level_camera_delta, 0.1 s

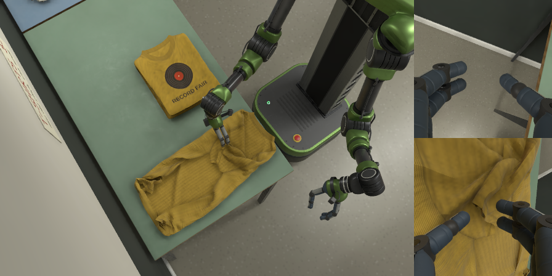R 44 1854 563, 30 77 -57, 36 -64 -68, 31, tips 0 -25 145, 12 24 147, -12 24 147. L 391 1668 233, -43 73 -53, -77 0 63, 39, tips 0 29 145, 12 -27 147, -12 -28 147. Base. Camera 2715, -1 96 29, 100 1 0

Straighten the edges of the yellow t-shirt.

R503506493503495502501t500500500i500500500m500500500 L500500500500500500501t500500500i500500500m500500500 B500500500
